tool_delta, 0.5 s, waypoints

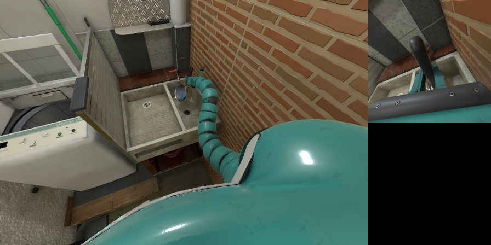R 28 557 770, -45 35 82, 89 28 37, 20. Camera 850, 0 83 56, 100 0 0

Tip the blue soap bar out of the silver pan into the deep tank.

R436497534504504468480
